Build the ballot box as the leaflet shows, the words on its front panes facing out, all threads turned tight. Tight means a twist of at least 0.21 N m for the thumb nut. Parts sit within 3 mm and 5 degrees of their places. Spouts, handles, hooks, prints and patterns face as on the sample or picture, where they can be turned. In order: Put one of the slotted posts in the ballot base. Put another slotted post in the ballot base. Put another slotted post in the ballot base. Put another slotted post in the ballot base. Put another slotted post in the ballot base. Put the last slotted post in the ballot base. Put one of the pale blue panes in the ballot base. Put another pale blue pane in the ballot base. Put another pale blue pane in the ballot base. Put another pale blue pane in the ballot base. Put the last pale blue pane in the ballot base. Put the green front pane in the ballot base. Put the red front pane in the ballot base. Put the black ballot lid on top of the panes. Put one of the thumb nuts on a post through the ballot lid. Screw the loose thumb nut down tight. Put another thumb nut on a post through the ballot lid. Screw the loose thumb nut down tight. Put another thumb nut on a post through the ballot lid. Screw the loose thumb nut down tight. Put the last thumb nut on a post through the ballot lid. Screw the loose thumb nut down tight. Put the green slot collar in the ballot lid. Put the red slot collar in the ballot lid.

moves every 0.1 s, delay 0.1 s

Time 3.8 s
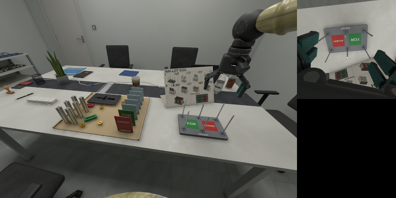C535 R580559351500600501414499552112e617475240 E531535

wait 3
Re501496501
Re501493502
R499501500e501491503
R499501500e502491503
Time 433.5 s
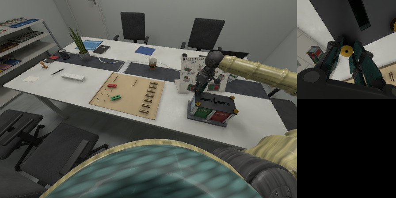C551 R588635380501600501405501469025e674572296 E485551

R499500498500551501500
R499500498500551501500
R499500498500551501500
R499500499500551501500
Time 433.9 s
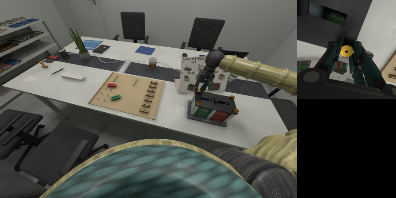C551 R588634380501600501411500545025e674572296 E485551

R499500499500551501500
R499500499500551501500
R499500499500552501500
R499500499500552501500
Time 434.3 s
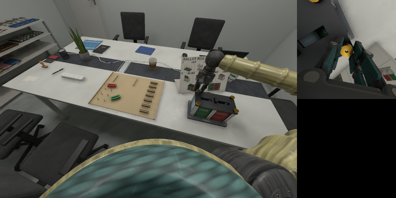C551 R588634380500600501468500595025e674572296 E485551

R499500499500549501500
R498500499500539501500
R498500499500528500500
R499500499500515500500
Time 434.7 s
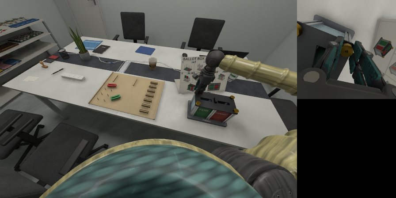C551 R588634380500600501527499596025e674572296 E485551

hold
hold
R499499500500500500500
hold
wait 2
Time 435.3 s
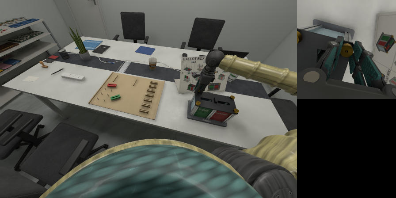C551 R588634380500600501531500595025e674572296 E485551

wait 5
R499500499500501500513
R499500499500499500500
R499500499500488500500
R499500500500475500500
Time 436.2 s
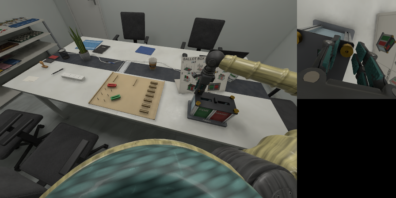C551 R588635380500600501528499596038e674572296 E485551

R499500500500462500500
R499499499500452500500
R499499499500449500500
R500500500500449500500
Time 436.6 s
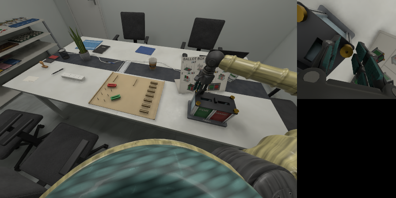C551 R588635379500600501468499595038e674572296 E485551

R500500500500450500500
R499499500500448500500
R499499500500448500500
R499499500501449499500
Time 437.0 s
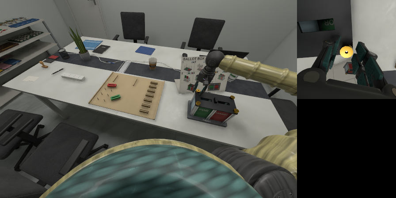C551 R588635380500600500411500545038e674572296 E485551

R500500499501449499500
R500500499500449500500
R499500500500449500500
R499499500500448499500
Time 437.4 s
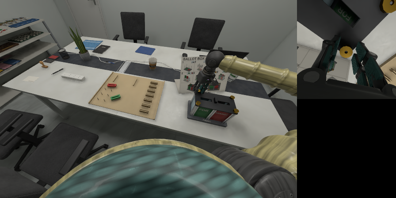C551 R588635380500600501405500469038e674572295 E485551

R499499500500448499500
R499499500500449500500
R500499500500449500500
R500500499500449500500
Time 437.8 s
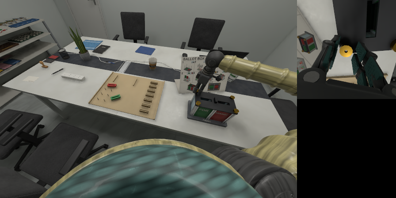C551 R588635380500600501454501411038e674572295 E485551

R499500499500449500500
R499499500500449499500
R499499500500449499500
R499500500500448500500
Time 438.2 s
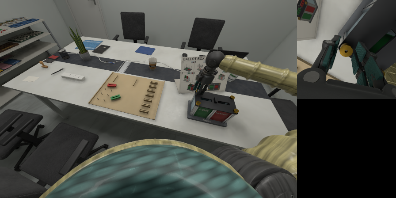C551 R588635380500600501530501405038e674572296 E485551

R500500499500449500500
R500499499500449500500
R499499500500449500500
R499499500500449500500
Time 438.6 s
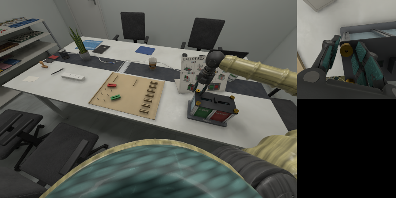C551 R588635379500600501588501453038e674572295 E485551

R499500500501448500500
R500500500501450500500
R500499500500458500500
R499499500500470500462
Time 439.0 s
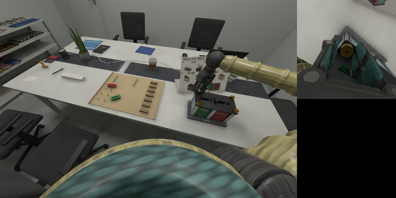C551 R588635380499600502596500527038e674572295 E485551

R499500499500484499500
hold
R499500499500501500500
R499500499500505500500
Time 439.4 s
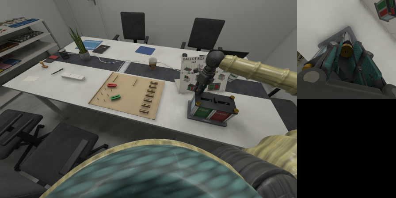C551 R588635380500600501589500546025e674572295 E485551

R499500499500512500500
R499500499500522500500
R499500499500536501500
R499500499500546501500
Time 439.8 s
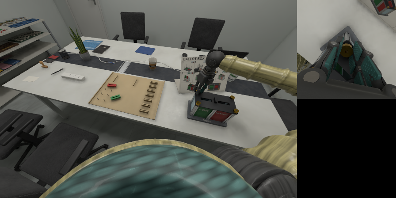C551 R588635380500600502597500522025e674572295 E485551

R499500499500550501500
R499500499499552501500
R499500499499552501500
R499500499500551501500
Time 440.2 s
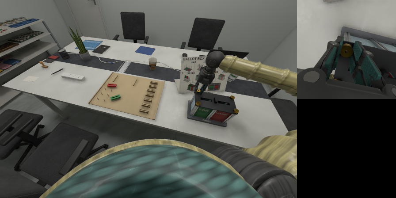C551 R588635380500600502586501449025e674572295 E485551

R499500499500552501500
R499500499500552501500
R499500499500551501500
R499500499500551501500
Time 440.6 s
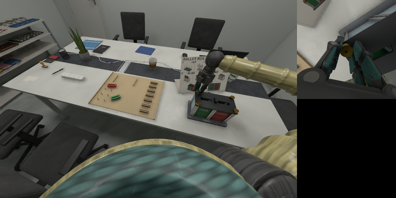C551 R588635380501600502525501403025e674571296 E485551

R499500499500552501500
R499500499500552501500
R499500499501552501500
R499500499501552500500
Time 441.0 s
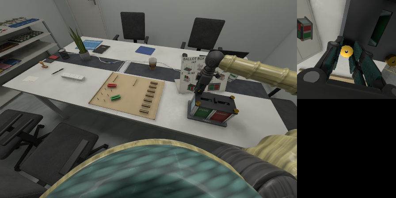C551 R588635380501600501450501413025e674571296 E485551

R499500499500552500500
R499500499500552501500
R499500499500551501500
R499500499500552500500
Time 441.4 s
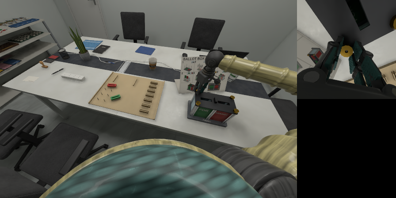C551 R588635380501600501404501473024e674571296 E485551

R499500499500552500500
R499500499500552501500e501505498
R499500499500552501500
R499500499500551501500
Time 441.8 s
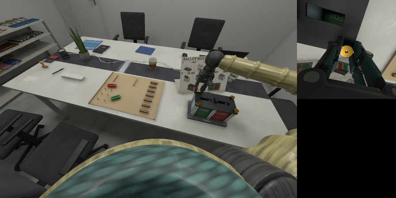C551 R588634380501600501413500549024e674571296 E485551

R499500499500552501500
R499500499501552501500
R499500499501551501500
R499500499501550501500
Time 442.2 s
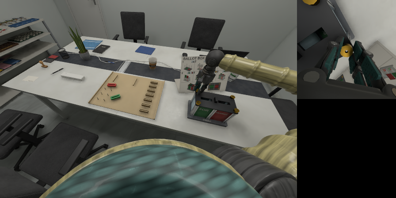C551 R588634380500600500473500596024e674571296 E485551

R499500499501542501500
R499500499501531501500
R499500499501517501500
R499500499501506500500
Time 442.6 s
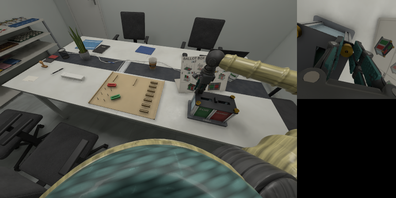C551 R588634380500600500528500596024e674571296 E485551

hold
hold
R499499500500500500500
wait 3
R499500499500501500513
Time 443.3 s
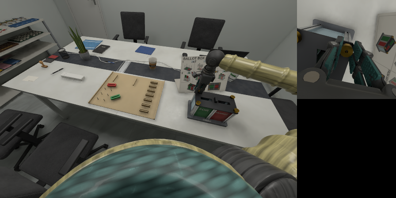C551 R588634380500600500530500595024e674571296 E485551

R499500499501500500500
R499500499501488500500
R499499499500474500500
R499499500500461500500
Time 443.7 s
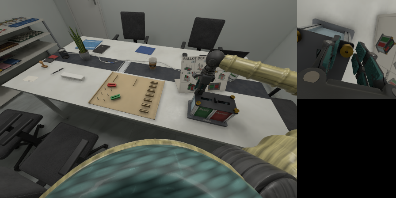C551 R588634380500600501518499598038e674571295 E485551

R499499500500453500500
R500500500500450500500
R500500500500449499500
R499499500500449499500
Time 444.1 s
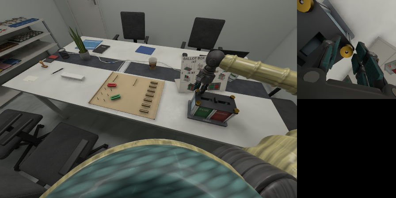C551 R588634380500600501451499587038e674571296 E485551

R499499499500448500500
R499500499500448500500
R500500499500448499500
R499499500500448499500
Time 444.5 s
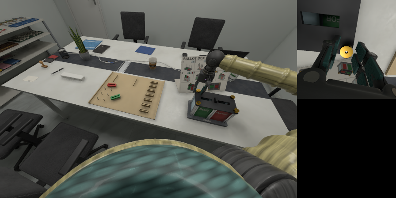C551 R588634380500600501404500526038e674571296 E485551

R499499500500449500500
R500500500500449500500
R500500499500449499500
R499500500500449499500
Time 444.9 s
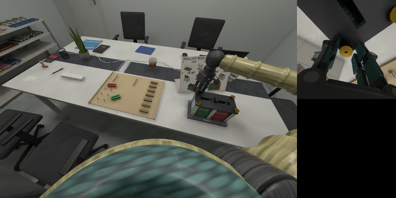C551 R588634380500600501413501451038e674571296 E485551

R499499500500449500500
R499499500500449500500
R500499499500449500500
R499499500500449500500
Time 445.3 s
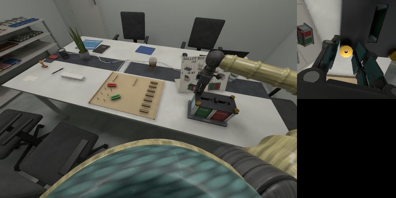C551 R588634380500600501473501404038e674571295 E485551

R499500500500449499500
R499500500500449499500
R499499499500449500500
R500499499500449500500
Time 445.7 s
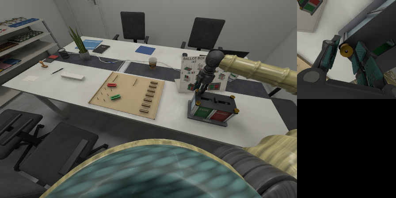C551 R588634380500600501548501412038e674571295 E485551

R500500500500448500500
R499500500500448500500
R499500500500449500500
R500500499500449500500
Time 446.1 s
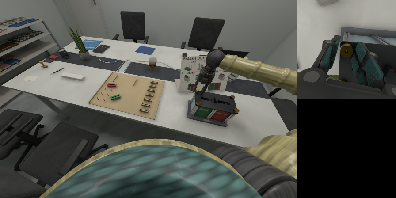C551 R588634380500600501596501471038e674571295 E485551

R500499499500450500500
R499499500500458500500
R499499500500469500462
R499500500500484500500
